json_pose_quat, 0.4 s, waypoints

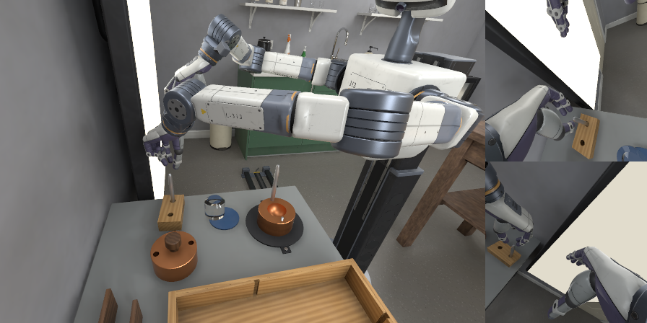R 636 -104 272, 0 0 -100, 100 0 0, 96, tips 15 -12 123, 21 106 124, 4 106 125, -13 107 122, -28 104 102. L 696 58 172, -2 0 -100, -64 77 1, 18, tips 15 -31 125, 24 -63 126, 6 -63 126, -10 -40 66, -21 -39 60. Camera 655 618 529, -22 -81 -54, -97 22 7
{"right": {"position": [0.636, -0.104, 0.272], "rotation": [0.000, -0.707, -0.707, 0.000], "gripper": 0.096, "thumb": [0.015, -0.012, 0.123], "index": [0.021, 0.106, 0.124], "middle": [0.004, 0.106, 0.125], "ring": [-0.013, 0.107, 0.122], "little": [-0.028, 0.104, 0.102]}, "left": {"position": [0.696, 0.058, 0.172], "rotation": [0.012, 0.338, -0.941, -0.003], "gripper": 0.018, "thumb": [0.015, -0.031, 0.125], "index": [0.024, -0.063, 0.126], "middle": [0.006, -0.063, 0.126], "ring": [-0.010, -0.040, 0.066], "little": [-0.021, -0.039, 0.060]}}

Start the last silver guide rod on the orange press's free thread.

{"left": {"position": [0.703, 0.058, 0.117], "rotation": [0.002, 0.342, -0.940, 0.001], "middle": [0.007, -0.063, 0.126]}}
